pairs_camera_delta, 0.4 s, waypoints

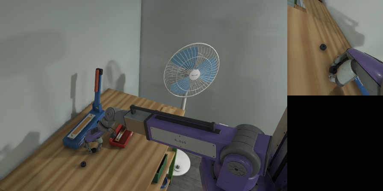R -255 276 1085, -4 83 56, -97 11 -23, 21, tips 15 28 122, 24 64 123, 6 64 123, -9 32 78, -18 32 71. Base. Camera 860, 4 -83 -56

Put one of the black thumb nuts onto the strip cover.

position x=+0 y=-4 z=-3 grip=-17 thumb thumb_x=+1 thumb_y=+9 thumb_z=-3 index index_x=-1 index_y=-6 index_z=-1 middle middle_x=+0 middle_y=-2 middle_z=-2 ring ring_x=+0 ring_y=-1 ring_z=-4 little little_x=+2 little_y=-1 little_z=-4 | base forward=+0 left=+0 turn_left=+0.0
